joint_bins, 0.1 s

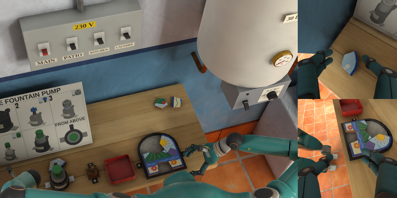R joints 62 66 -75 124 -88 39 -125, 327 -64 71, -5 66 -75, 100 8 1, 71, tips 0 -44 145, 12 43 146, -12 44 146. L joints 46 117 -92 118 -136 35 7, 242 642 48, 24 41 -88, 73 -67 -11, 72, tips 0 45 145, 12 -43 147, -12 -45 147. Torso joints 485. Base. Camera -480 273 1811, 54 -9 -84, -5 -100 7

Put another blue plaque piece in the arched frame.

128 128 128 128 128 128 128 143 128 128 128 128 128 128 128 128 128 127 124 126 128 120 128 136 122 128 123 128 128 133 128 128 133 128 128 128 128 128
